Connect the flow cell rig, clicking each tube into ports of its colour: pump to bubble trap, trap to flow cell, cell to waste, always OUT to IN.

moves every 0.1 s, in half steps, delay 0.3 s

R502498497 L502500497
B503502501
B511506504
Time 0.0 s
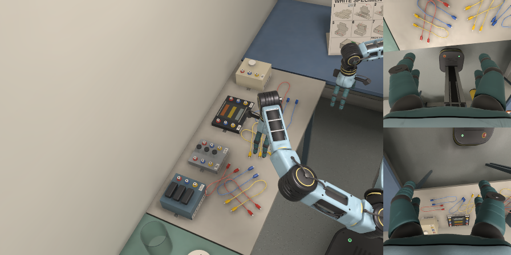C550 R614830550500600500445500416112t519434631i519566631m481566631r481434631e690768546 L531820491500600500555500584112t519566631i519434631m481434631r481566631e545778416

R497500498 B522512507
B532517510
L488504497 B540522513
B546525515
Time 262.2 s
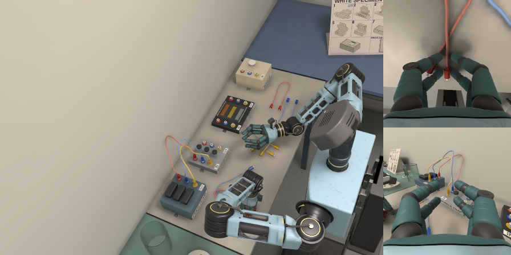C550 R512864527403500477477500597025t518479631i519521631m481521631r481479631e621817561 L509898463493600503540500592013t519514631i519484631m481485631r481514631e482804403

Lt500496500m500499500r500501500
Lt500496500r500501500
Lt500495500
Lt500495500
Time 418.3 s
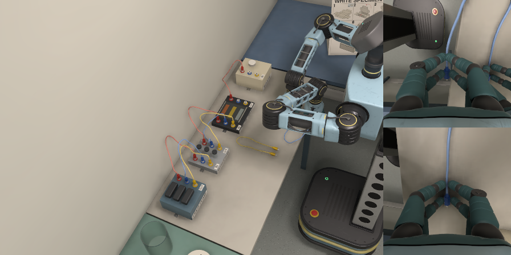C550 R570898590499600496402500522002t519491631i519509631m481514631r481487631e615820650 L592892570500600500408500540000t519504631i519492632m481489630r481510630e540817518

Rt500507499i500493499
Rt500509496i500488494m500490496r500511496
Rt500521487i500469480m500471484r500529484
Rt500531477i500456463m500458469r500542468
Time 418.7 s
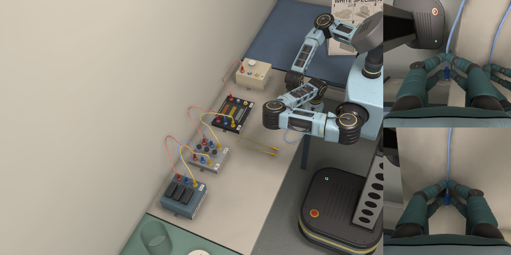C550 R570898590499600496402500522000t519494633i519508633m481513631r481487631e615820650 L592892570500600500408500540000t519504631i519492632m481489630r481510630e540817518

Rt500534474i500454457m500455463r500545463
Rt500532476
Rm500457464r500544463
R501500498500500500500
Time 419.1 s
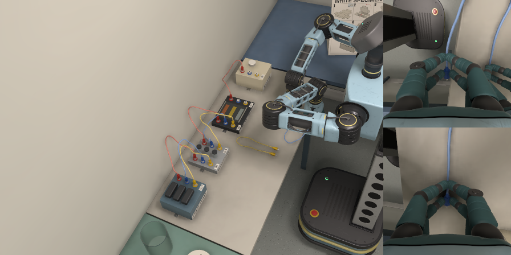C550 R570899590499600496402500522000t519496631i519506632m481511630r481489631e615820650 L591892570500600500408500540000t519504631i519492632m481489630r481510630e540817518

hold
hold
hold
hold
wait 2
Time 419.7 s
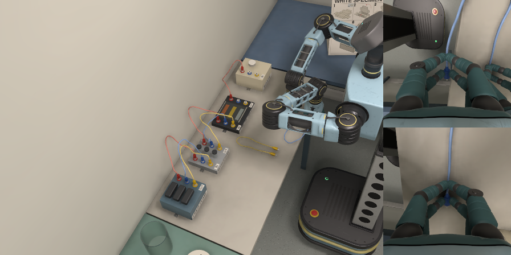C550 R570899590499600496402500522000t519497631i519506632m481511630r481490631e615820650 L592892570500600500408500540000t519504631i519492632m481489630r481510630e540817518

hold
Ri500455458
Rt500525482i500461467m500462472r500538471
Rt500507493i500482487m500481489r500519489
Rt500488499i500508498m500504499r500496499
Rt500483501i500515500m500510501r500490501
R501498498t500483502i500518501m500511501r500489501
Rt500491501i500511501m500511501r500490501
Rt500498500i500504500m500508501r500492501
Rm500505501
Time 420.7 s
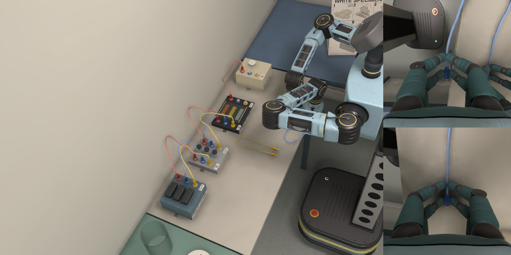C550 R570899590499600496402500522008t519487630i519511630m481514630r481486630e615820650 L591892570500600500408500540000t519504631i519492632m481489630r481510630e540817518

R503494499r500499500
R502486501r500501500
R502472501m500499500r500503500
R502458501m500497500
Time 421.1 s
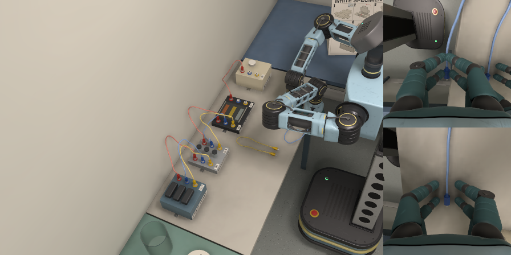C550 R570898590499600496402500522027t519478631i519521631m481523631r481476631e615820650 L591892570500600500408500540000t519504631i519492632m481489630r481510630e540817518

R502452501m500496500
R502452501
R503466499
hold
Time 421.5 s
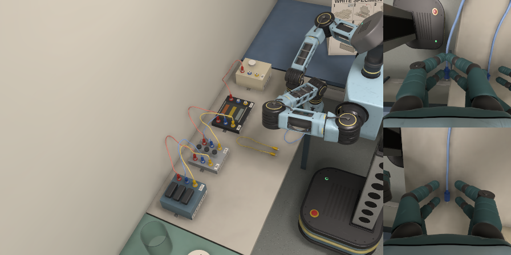C550 R570895591499600496402500522027t519479631i519521631m481524632r481478631e616818651 L591892570500600500408500540000t519504631i519492632m481489630r481510630e540817518

R501492498
hold
hold
hold
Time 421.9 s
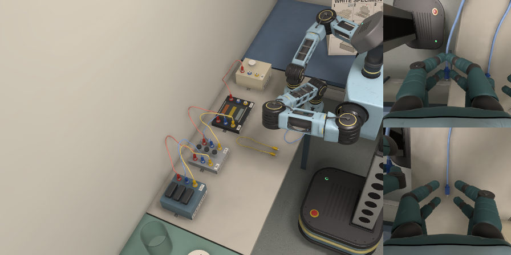C550 R571888591499600496402500522027t519479631i519521631m481521632r481479631e616815652 L592892570500600500408500540000t519504631i519492632m481489630r481510630e540817518

Rt500492500i500508500m500509500r500492500 L501488498
Rt500489500i500511500m500512500r500489500 L501470498
L501436498
R501496498 L499406497503500499500
R501484498 L483392496514504492500
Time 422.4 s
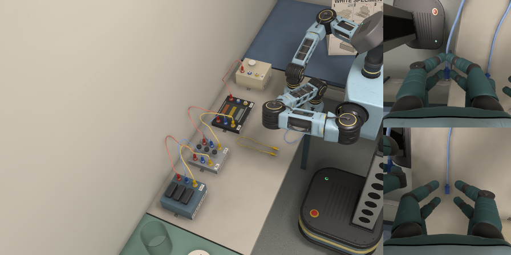C550 R570888591499600496402500522030t519477631i519523631m481522632r481477631e616815652 L591892570500600500408500540000t519504631i519492632m481489630r481510630e540817518

R501472498496502500500 L464394494527506487500
R496466500483516494500 L446420492540506485500
R490468501468532487500 L435450490547504485500
R486472503457546482500 L440476490545502489500
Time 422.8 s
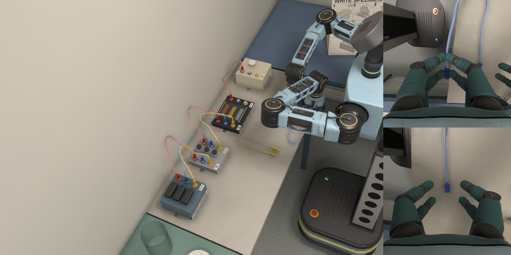C550 R570888591499600496402500522048t519468631i519532631m481532632r481468631e616815652 L591881570501600501408500540000t519504631i519492632m481489630r481510630e538811515

R485478505449552479500 L446490492543500492500
R484482506445554482500 L454496494538498496500
R486486508442554482500 L457500496537498498500
R487488509442554482500 L457502496535500501500
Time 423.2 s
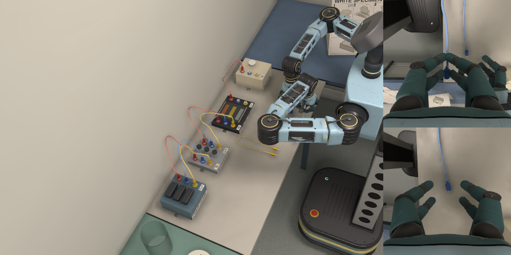C550 R569882591504598481407510535048t519468631i519532631m481533632r481468631e621815655 L581868570510596527410498543000t519504631i519492632m481489630r481510630e533810492

R487490509443554485500 L457504496537500502500
R487492509442554487500 L457506496538502508500
R490494508443554490500 L457506496538504510500
R491496506443556492500 L453508496541508517500
